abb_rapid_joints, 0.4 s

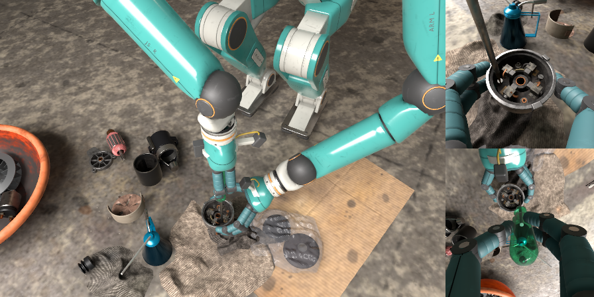R joints 137 16 -118 77 97 -53 44, 519 98 266, 1 -2 -100, 71 71 -1, 13, tips 0 -14 144, 12 12 145, -12 18 146. L joints 52 38 -56 72 -107 -14 -131, 505 76 81, 63 -59 -50, -69 -72 -1, 72, tips 0 46 145, 12 -43 146, -12 -43 146. Torso joints 18. Camera 828 325 846, -51 -36 -78, -54 84 -4
T_ROB_R: MoveAbsJ [136.7,15.5,-117.5,76.7,96.6,-52.8,44.5], vmax, fine, tool0;
T_ROB_R: g_MoveTo 12.6;
T_ROB_R: Set_thumb [0.0,-14.4,144.4];
T_ROB_R: Set_index [11.5,12.4,145.3];
T_ROB_R: Set_middle [-11.5,18.1,146.0];
T_ROB_L: MoveAbsJ [52.4,37.7,-56.2,72.0,-106.6,-14.4,-130.5], vmax, fine, tool0;
T_ROB_L: g_MoveTo 72.4;
T_ROB_L: Set_thumb [0.0,46.4,145.4];
T_ROB_L: Set_index [11.5,-43.4,146.5];
T_ROB_L: Set_middle [-11.5,-42.8,146.4];
Set_torso [18.4];

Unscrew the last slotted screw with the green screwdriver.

T_ROB_R: MoveAbsJ [136.1,16.7,-117.1,78.7,93.2,-52.2,-3.1], vmax, fine, tool0;
T_ROB_R: g_MoveTo 0.0;
T_ROB_R: Set_thumb [0.0,13.1,128.8];
T_ROB_R: Set_index [11.5,-7.3,135.6];
T_ROB_R: Set_middle [-11.5,-8.3,133.9];
T_ROB_L: MoveAbsJ [61.8,43.7,-71.9,70.3,-114.8,-19.3,-114.0], vmax, fine, tool0;
T_ROB_L: g_MoveTo 57.5;
T_ROB_L: Set_thumb [0.0,12.1,137.8];
T_ROB_L: Set_index [11.5,-14.5,141.5];
T_ROB_L: Set_middle [-11.5,-14.9,141.4];
